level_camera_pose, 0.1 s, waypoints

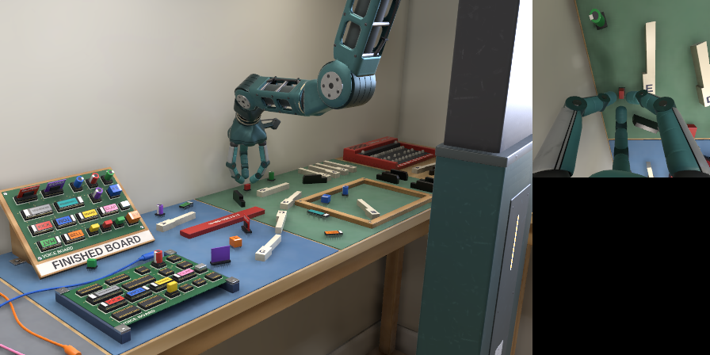R -40 426 1453, -1 99 10, 19 10 -98, 17, tips 0 -17 152, 15 8 152, -14 8 152. Base. Camera 469, 1 28 96, 100 -2 0
R490607613499599510519510402017t500500500i500500500m500500500 B500500500

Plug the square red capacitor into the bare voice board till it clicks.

R489610613500599511519510402017
